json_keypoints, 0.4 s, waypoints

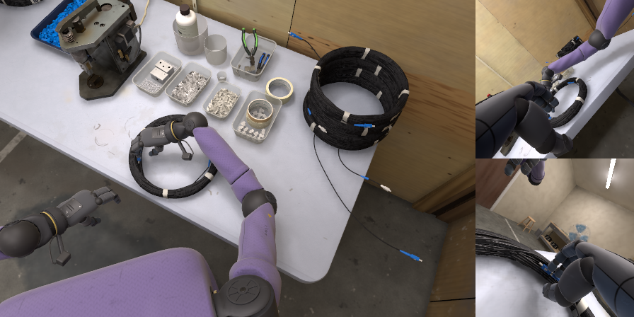R 638 -99 35, 9 43 -90, 20 88 44, 21, tips 17 22 105, 26 59 106, 7 59 106. L 451 13 134, 17 -25 -95, -53 79 -30, 54, tips 17 -5 106, 26 -75 107, 7 -75 107. Camera 120 -230 940, 41 -13 -90, -29 -96 1
{"right": {"points": [626.7, -150.1, 142.6, 633.8, -116.9, 25.8, 642.0, -81.2, 43.5], "thumb": [16.7, 22.4, 105.0], "index": [26.3, 58.8, 106.2], "middle": [7.2, 58.8, 106.2]}, "left": {"points": [430.6, 43.2, 248.2, 431.8, 42.6, 122.5, 471.0, -16.2, 145.2], "thumb": [16.9, -5.5, 105.7], "index": [26.3, -75.4, 106.5], "middle": [7.2, -75.4, 106.5]}}

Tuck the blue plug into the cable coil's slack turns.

{"right": {"points": [625.9, -148.7, 137.5, 632.0, -115.3, 20.7, 638.9, -79.9, 38.1], "thumb": [16.7, 22.3, 105.1], "index": [26.3, 57.8, 106.1], "middle": [7.2, 57.8, 106.1]}, "left": {"points": [430.8, 43.0, 248.0, 431.9, 42.5, 122.4, 471.2, -16.4, 144.9], "thumb": [17.0, -5.1, 105.7], "index": [26.3, -75.0, 106.7], "middle": [7.2, -75.6, 106.7]}}
